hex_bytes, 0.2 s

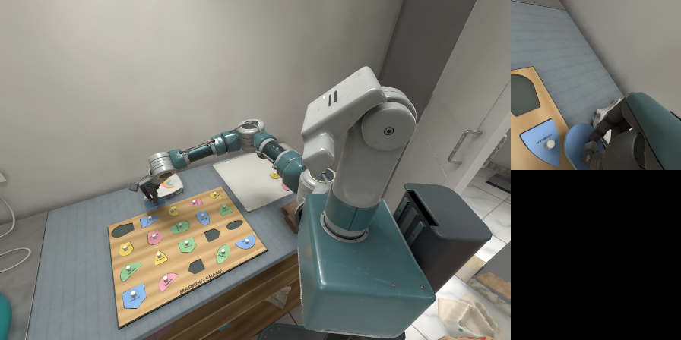R -395 640 656, 1 100 1, -86 0 52, 1, tips 15 36 124, 16 59 125, 7 44 64, -10 41 57, -22 41 52. Base. Camera 735, 1 60 80, 100 -2 0

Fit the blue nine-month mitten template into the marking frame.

A328C08688147FB79FFFF800800800800800800800800800800800800800800800800800800
